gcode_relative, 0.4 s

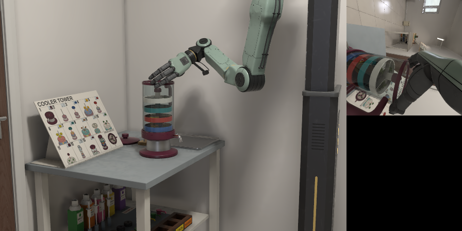R 573 -122 322, 81 12 -57, -15 99 0, 115, tips 21 -21 143, 28 132 146, 5 132 148, -16 125 146. Camera -238 1842 548, 35 -92 -17, -93 -36 -1

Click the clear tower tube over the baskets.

G91 G1 X0.3 Y0.7 Z-3.1
